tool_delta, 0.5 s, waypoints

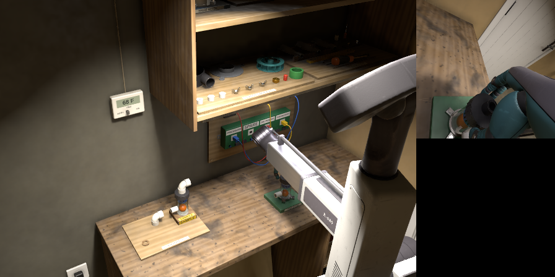R 328 1033 1363, 1 100 1, 99 0 -14, 55, tips 13 12 122, 23 81 123, 6 83 124, -7 29 65, -17 31 57. Base. Camera 1160, 0 53 85, 100 0 0

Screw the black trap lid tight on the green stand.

R499499500500499500516t502493500i500509500m501508499r498501506l500501511 B500500500
